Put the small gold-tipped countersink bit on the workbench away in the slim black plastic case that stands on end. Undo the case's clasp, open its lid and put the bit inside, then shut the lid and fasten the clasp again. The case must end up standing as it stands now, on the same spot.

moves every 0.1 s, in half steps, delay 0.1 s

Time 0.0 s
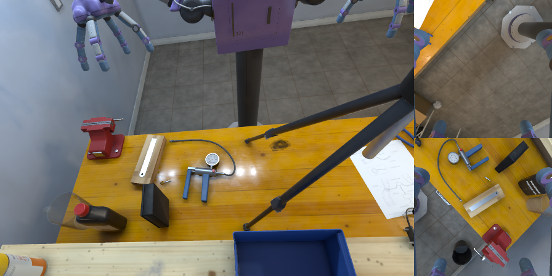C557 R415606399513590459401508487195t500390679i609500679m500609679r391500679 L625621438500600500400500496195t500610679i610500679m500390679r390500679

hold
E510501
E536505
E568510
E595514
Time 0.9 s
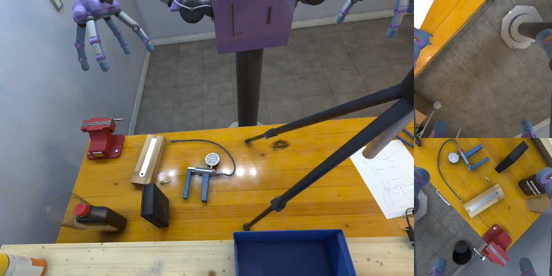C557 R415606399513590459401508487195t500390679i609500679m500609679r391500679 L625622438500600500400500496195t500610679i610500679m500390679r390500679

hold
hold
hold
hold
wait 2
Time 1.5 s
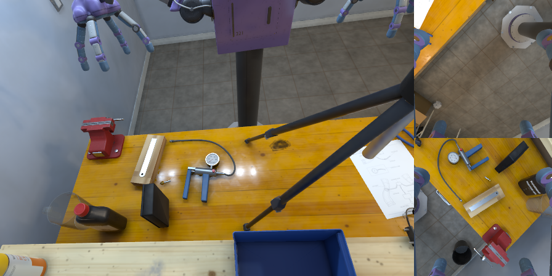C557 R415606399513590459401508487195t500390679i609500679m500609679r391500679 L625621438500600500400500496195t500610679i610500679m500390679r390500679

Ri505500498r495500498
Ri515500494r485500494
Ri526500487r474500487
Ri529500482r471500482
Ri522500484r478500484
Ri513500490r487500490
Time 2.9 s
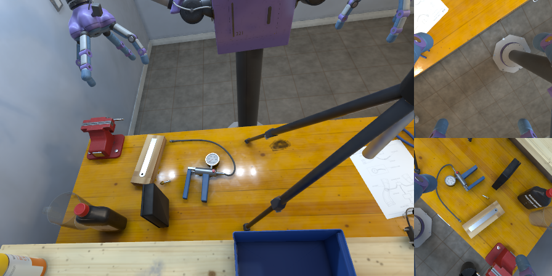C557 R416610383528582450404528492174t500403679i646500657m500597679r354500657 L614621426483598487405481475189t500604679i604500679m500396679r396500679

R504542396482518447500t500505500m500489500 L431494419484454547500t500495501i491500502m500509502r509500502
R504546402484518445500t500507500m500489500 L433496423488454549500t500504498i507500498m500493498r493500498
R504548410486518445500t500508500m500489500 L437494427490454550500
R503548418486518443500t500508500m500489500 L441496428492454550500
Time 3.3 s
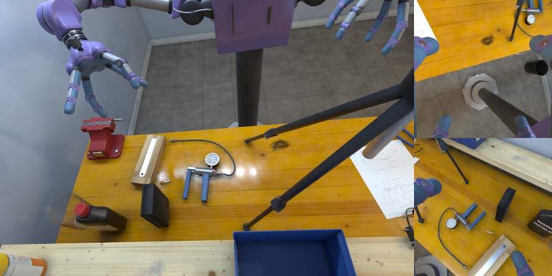C557 R417618361548561437421561498154t500410679i646500657m500584679r354500657 L599620409461587469429450450177t500600680i596500681m500404681r404500681

R503548430488520444500t500508500m500489500 L449496436496456550500
R503550438492520444500t500508500m500489500 L456496442500458548500
R508550448494518444500t500508500m500488500 L460498448502460550500
R508548456496516444500t500508500m500488500 L462500456504460552500
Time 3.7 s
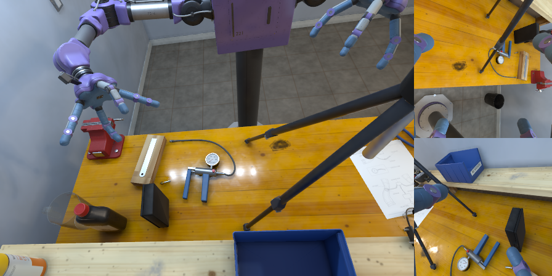C557 R418628346558534426452587501130t500421679i646500657m500570679r354500657 L587619394447570452469432434188t500604678i603500679m500397679r397500679

R511540468496514446500t500508500m500488500 L473502465506466548500
R509532478498512450500t500511500m500487500 L481504475508470544500
R509532484502514454500t500511500m500487500 L487504481508472542500
R513540481504516450500t500512500m500489500 L491506480510470546500
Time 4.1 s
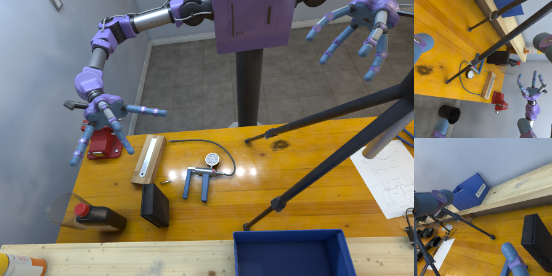C557 R420636339559509420489599503105t500431679i646500657m500556679r354500657 L581618386439553441511432428188t500604678i603500679m500396679r397500679

R521550481506520446500t500512500m500494500 L497508480512466548500
R529552485506524454500t500513500m500496500 L505506484510468544500
R534550493505524470500t500513500 L508504490506472540500
R530536497503522482500t500505498i499500501m500490497r501500501 L510502494503476536500
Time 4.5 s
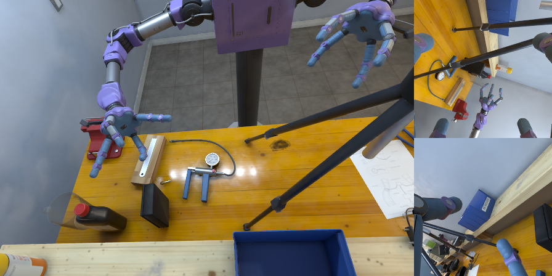C557 R424645335547492412526596506079t500447679i646500657m500546679r354500658 L580619382439538430548448430188t500604678i603500679m500396679r396500679

R526524501504520488500t500504500i499500500m500500499r501500500 L510502494503480532500
R520512505502518490500m500501500 L508504494501482532500
R518506507502518490500i501500499r499500499 L506512494503486536500
R514504507502518488500t500501500i505500496r495500496 L504524492508490540500
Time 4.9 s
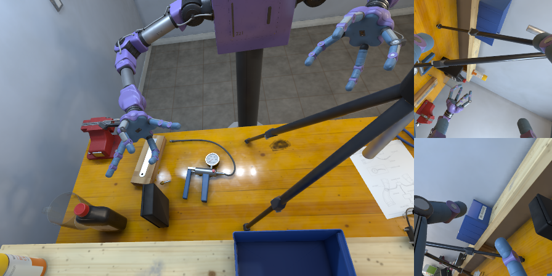C557 R429651334532490406538593503069t500454679i643500661m500543678r357500661 L582619380443524422570465438188t500604678i603500679m500396679r396500679

R510506510505518484500i505500496r495500496 L502534490510492540500
R506514510515520471500m500501500 L502540490514494539500
R502526508524522459500 L502546490516494537500
R498530504532520453500 L502546492515494535500
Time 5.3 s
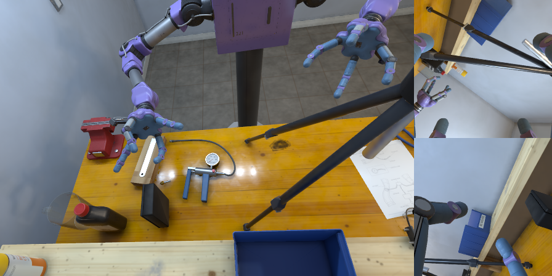C557 R431652336517492402551586501069t500455679i646500658m500544679r354500658 L583625378442512419581492441188t500604678i603500679m500396679r396500679

R496528500536518450500 L504544492515494533500
R494522496538516452500 L508542490515494533500
R490518494538516454500 L508540490517494535500
R486514495542518456500 L508536490517492535500
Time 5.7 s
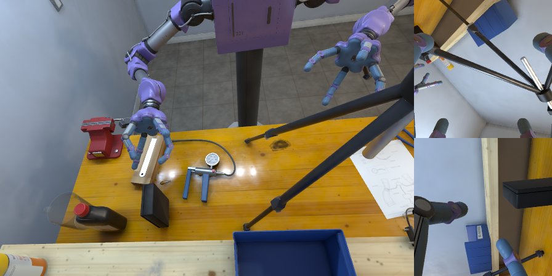C557 R430659336504513401578561511070t500455679i645500659m500545679r355500659 L584635376443506418581520445188t500604678i603500679m500396679r396500679

R482512497546518460500 L510532490517490535500
R480512499547514466500 L510526488520490537500
R478510499545514470500 L507518486522490539500
R476510499543514474500 L503508486522490541500
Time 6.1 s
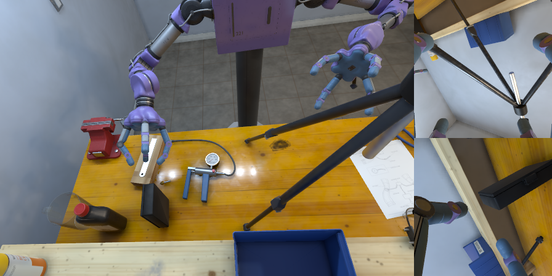C557 R426663336500543410594531515070t500455679i645500659m500545679r355500659 L586642373448502415575549455188t500604678i603500679m500396679r396500679

R478510497543512478500 L498500488524492543500
R476510497543512482500 L486488491526498543500
R478510497545512484500 L474474493528502543500
R482510497542510488500 L466462497532504543500
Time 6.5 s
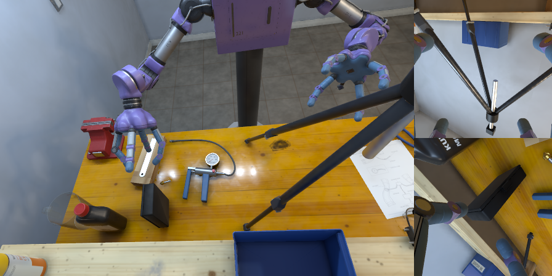C557 R421666336503568427599509512070t500455679i645500659m500545679r355500659 L585642371451501413557576470188t500604678i603500679m500396679r396500679

R486508497532506493500 L464450501536504541500
R492504498520504497500 L472456503531504529500
L486478501
hold
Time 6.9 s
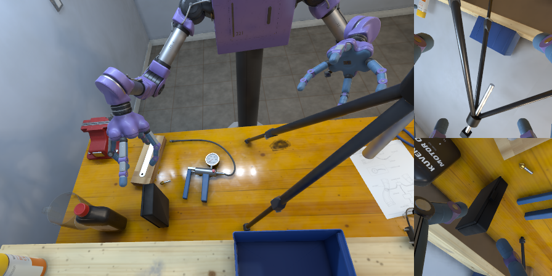C557 R418668336505583445600500509070t500455679i645500659m500545679r355500659 L578633371448508415532594489188t500604678i604500679m500396679r396500679

L502500500500500500500
R498502500
hold
hold
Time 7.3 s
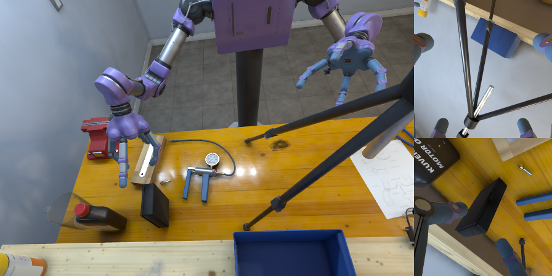C557 R418668336505584445600500508070t500455679i645500659m500545679r355500659 L578632371448509415530595491188t500604678i604500679m500396679r396500679

R509512476496500500500 L498502500508500506500
R518522453490500498500 L494504498518500511500
R524528441486502499500 L488504498529502519500
R522528443486502499500 L482504503537502523500
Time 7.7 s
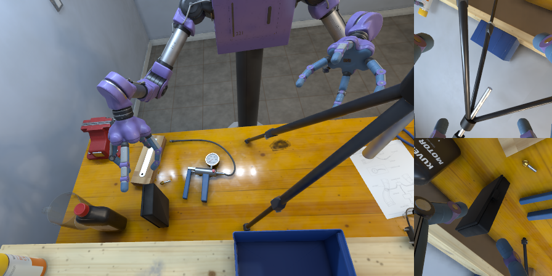C557 R420670331505582443600500509070t500455679i645500659m500545679r355500659 L578633371447512416527596497188t500604678i604500679m500396679r396500679

R522528445486500499500 L480504507541502524500
R520528447488500500500 L478502507541502522500
R516528453490502500500 L475496513543502520500
R512526457 L471490517545502518500
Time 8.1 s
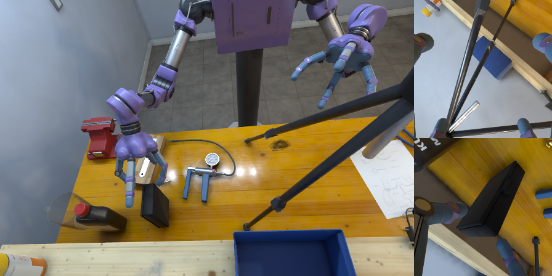C557 R424676320505577436600500508070t500455679i645500659m500545679r355500659 L573634372443525422509597524188t500604678i604500679m500396679r396500679

R506528462496500500500 L469484521545502516500
R503528466496500500500 L469476521543500514500
R503528468 L471466519536496509500
R501526470 L473458515530494505500
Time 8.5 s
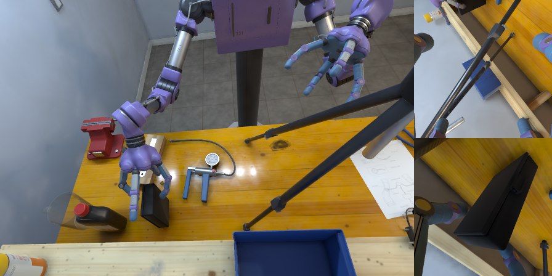C557 R426682311505575434600500508070t500455679i645500659m500545679r355500659 L567631377438540433497585553188t500604678i604500679m500396679r396500679

R503516482 L480456509520494503500
R502504494 L488462504510494502500
L494476502504496500500
hold
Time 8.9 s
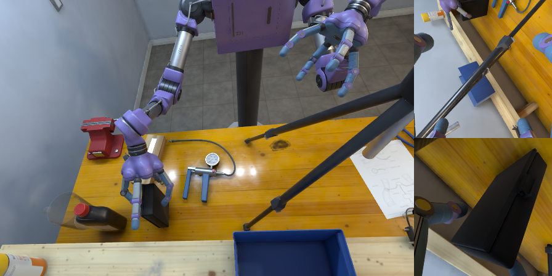C557 R427685307505574433600500508070t500455679i645500659m500545679r355500659 L562623379439548438492575565188t500604678i604500679m500396679r396500679

hold
hold
Rt500505500m500495500
hold
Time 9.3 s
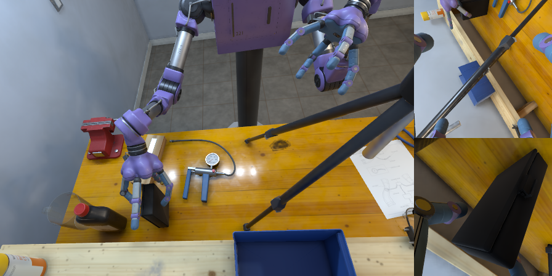C557 R426685307505574433600500508070t500455679i645500659m500545679r355500659 L562622379439549437492575566188t500604678i604500679m500396679r396500679

Rt500505500m500495500 L500500500
Rt500505500m500495500
Rt500505500m500495500
Rt500505500m500495500
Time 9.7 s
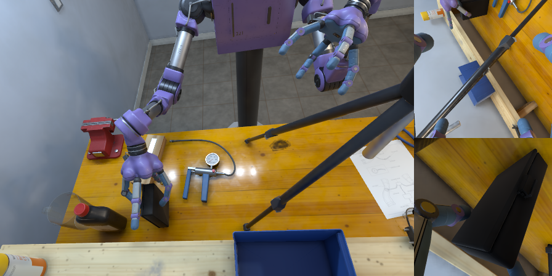C557 R426685307505574433600500508056t500462679i645500659m500539679r355500659 L562622379439549437492575566188t500604678i604500679m500396679r396500679

Rt500505500m500495500
Rt500505500m500495500
Rt500505500m500495500
Rt500505500m500495500
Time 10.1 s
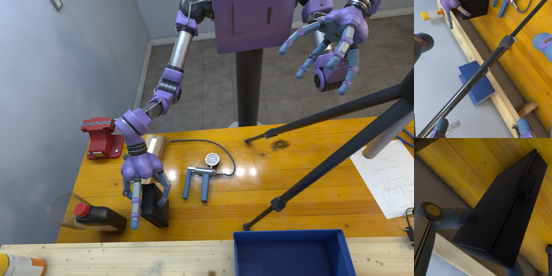C557 R426685307505574433600500508044t500469679i645500659m500533679r355500659 L562622379439549437492575566188t500604678i604500679m500396679r396500679

Rt500505500m500495500
Rt500505500m500499500
Rt500504498i501500499m500495497
Rt500511494i498500501m500482491r502500501
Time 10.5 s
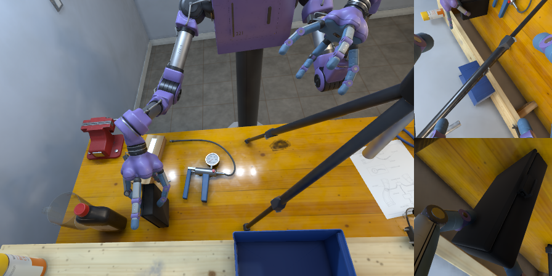C557 R426685307505574433600500508038t500473680i645500659m500531680r355500659 L562622379439549437492575566188t500604678i604500679m500396679r396500679

Rt500518489i495500504m500471484r505500505
Rt500521488i492500506m500468482r508500507
R500496500i493500505r508500506
R500478504i495500503r508500506
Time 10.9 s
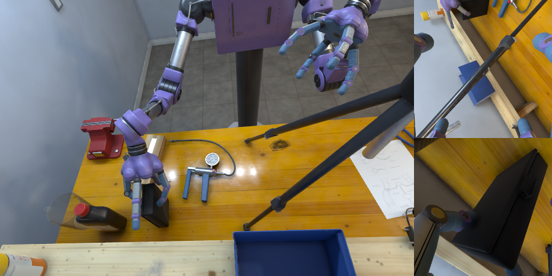C557 R426685307505574433600500508034t500475678i634500668m500529678r362500665 L562622379439549437492575566188t500604678i604500679m500396679r396500679

R500456508i499500501r507500505
R500442510i501500499m498469482r506500504
R500440510
R509440514
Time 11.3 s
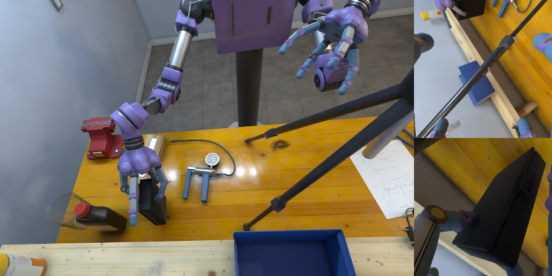C557 R426677308505574433600500508034t500475678i627500672m501529678r371500671 L562622379439549437492575566188t500604678i604500679m500396679r396500679

R519440519r503500502
R537438531500492492500
R556434540497486484500
R568432549495482480500
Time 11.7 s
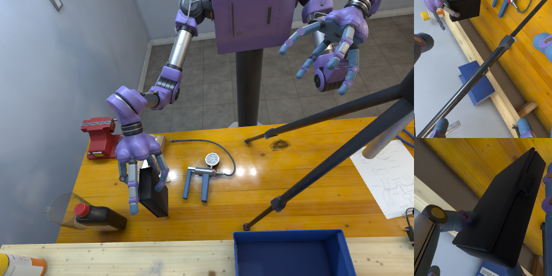C557 R432664314510574433599497511034t500475678i624500674m501529678r374500673 L562622379439549437492575566188t500604678i604500679m500396679r396500679

R580432555495480480500
R584434559497480480500
R585432561499480480500
R583432563499478480500
